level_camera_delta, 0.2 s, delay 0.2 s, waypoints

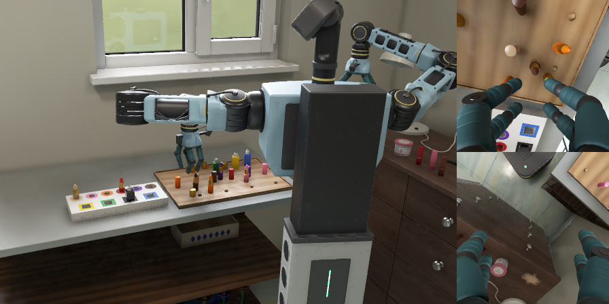R 459 431 1686, 0 100 0, -88 0 48, 112, tips 19 -66 131, 19 66 131, -19 66 131, -19 -66 131. L -115 666 1557, 0 100 -1, 61 0 -80, 27, tips 19 22 131, 19 -21 131, -19 -22 131, -19 22 131. Base. Camera 1552, 1 36 93, 100 -3 0

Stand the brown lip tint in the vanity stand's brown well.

R500500499500500500500r500500500 L505506503501500499500t500500500i500499500m500500500r500500500 B500500500
